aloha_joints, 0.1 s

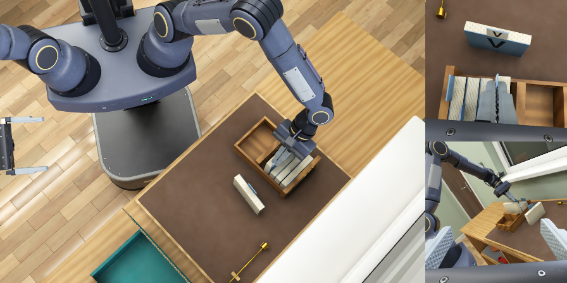R joints 47 16 11 117 52 90 62, 350 -205 355, 15 99 -7, 90 -16 -40, 110. L joints 18 36 -29 90 40 57 55, 476 392 151, 27 -46 -85, -86 -51 0, 1. Torso joints 539. Base. Camera 793 122 1369, -32 8 -94, 24 97 0
[0.312, 0.632, -0.499, 1.569, 0.700, 1.000, 0.954, 0.01, 0.823, 0.277, 0.193, 2.037, 0.914, 1.579, 1.090, 1.00, 0.539, 0.000, 0.000, 0.000]

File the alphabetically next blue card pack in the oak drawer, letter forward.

[0.338, 0.673, -0.482, 1.568, 0.724, 0.968, 0.919, 0.00, 0.823, 0.277, 0.193, 2.038, 0.914, 1.579, 1.090, 1.00, 0.539, 0.000, 0.000, 0.000]
